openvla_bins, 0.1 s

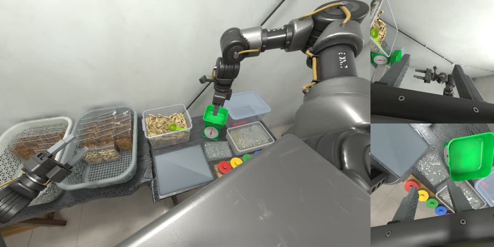R 146 -70 661, -1 61 79, 27 -76 59, 50. L -375 74 486, 50 -69 53, 0 -62 -79, 75. Base. Head -30 52. Camera 839, 0 -62 -79

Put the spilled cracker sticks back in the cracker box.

128 128 128 128 127 127 116 128 128 128 128 128 128 173 128 128 128 128 128
